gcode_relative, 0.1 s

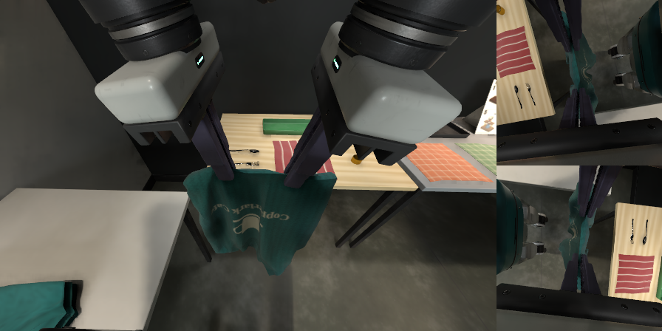R 325 -51 387, 15 16 -98, 99 -5 14, 7. L 331 55 386, 12 -18 -98, -99 6 -13, 4. Base. Camera 153 6 573, 71 5 -70, 7 -100 0

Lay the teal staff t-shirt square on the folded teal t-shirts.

T1 G91 G1 X0.0 Y0.0 Z0.0 A0.0 B0.0 C0.0 S7.3
T2 G91 G1 X0.0 Y0.0 Z0.0 A0.0 B0.0 C0.0 S0.8
M100 (base) 0.0 0.0 0.4
